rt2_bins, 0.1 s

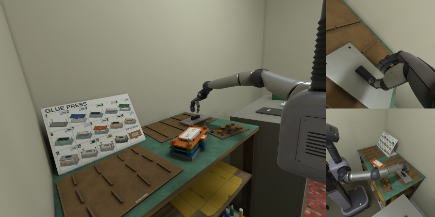R 682 -286 80, 0 9 -100, 100 -5 0, 32, tips 13 17 105, 17 61 106, 3 62 106, -11 63 103. Base. Camera 25 497 366, 77 -59 -24, -62 -78 -10

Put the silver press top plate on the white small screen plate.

0 128 128 124 128 128 128 155 128 128 128 128 128 128 128 128 128 128 128 128 128 128 128
